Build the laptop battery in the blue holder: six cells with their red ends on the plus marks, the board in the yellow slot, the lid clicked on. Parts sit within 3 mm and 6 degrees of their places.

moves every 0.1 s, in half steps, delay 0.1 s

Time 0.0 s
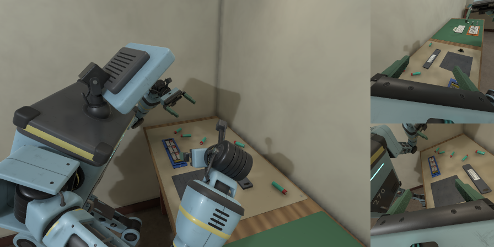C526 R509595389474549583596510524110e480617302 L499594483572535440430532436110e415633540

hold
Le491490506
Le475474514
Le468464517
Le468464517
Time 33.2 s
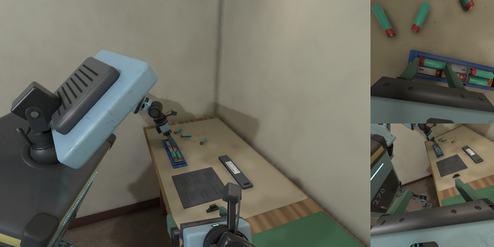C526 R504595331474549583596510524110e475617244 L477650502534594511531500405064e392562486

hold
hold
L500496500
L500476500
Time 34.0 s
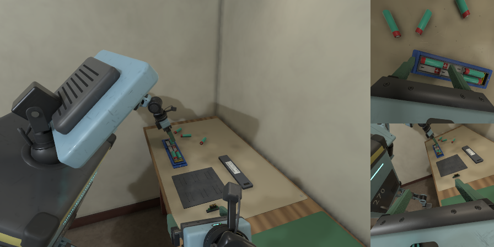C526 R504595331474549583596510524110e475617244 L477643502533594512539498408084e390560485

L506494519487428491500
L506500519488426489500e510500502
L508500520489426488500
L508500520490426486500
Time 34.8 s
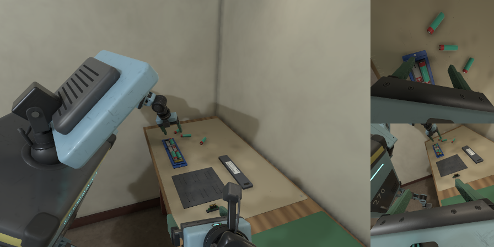C526 R504595331474549583596510524110e475617244 L480641510527592529596474492084e396558486

L505500521493426483500
L503500520493426483500e515520510
L505498518495426482500e515522510
L506498519497426480500e518522510
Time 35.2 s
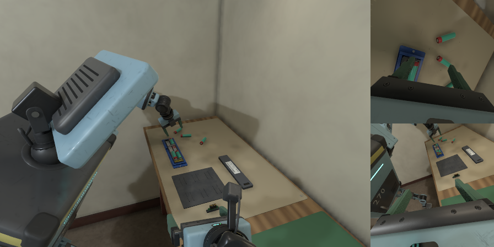C526 R504595331474549583596510524110e475617244 L481641515521591537581463545084e399561487

L506500519498426479500e518522510
L505500518498426479500e519526511
L505500518499428480500
L505500518501428478500
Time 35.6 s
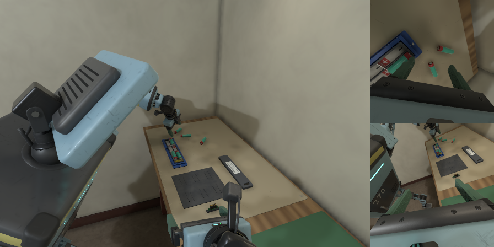C526 R504595331474549583596510524110e475617244 L482641519512589543539456581084e403566489

L505500518503426478500
L505498518503426478500
L505500518503428478500
L505500518506428477500
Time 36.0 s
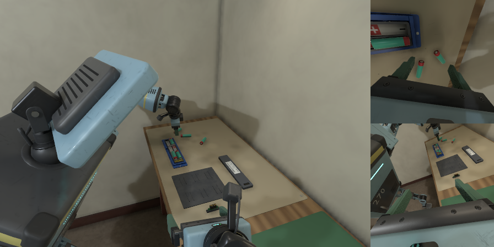C526 R504595331474549583596510524110e475617244 L483641523501588548483453587084e408573492

L503500517508428479500
L503500517509428480500
L506498516511428478500
L506498516512428479500
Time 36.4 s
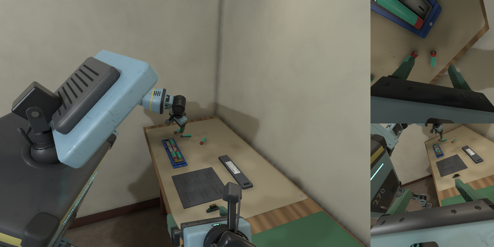C526 R504595331474549583596510524110e475617244 L484641526489587549434457561084e414583493

L504498515512428479500
L504500515515428479500
L504500515517430480500
L504500515518430481500
